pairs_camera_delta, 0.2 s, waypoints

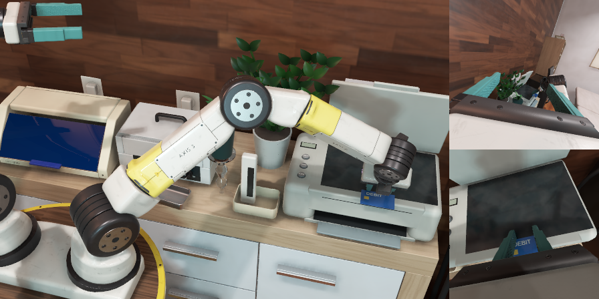R 404 98 1400, 14 30 94, 97 16 -20, 40. L -323 -281 1168, 97 -8 21, 21 61 -76, 110. Camera 1103, 0 -77 -63

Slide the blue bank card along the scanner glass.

R: position x=+0 y=-6 z=-2 rotation rx=+0.0 ry=-0.5 rz=-0.1 grip=+40 | L: position x=-1 y=+0 z=+0 rotation rx=+0.0 ry=+0.0 rz=-0.1
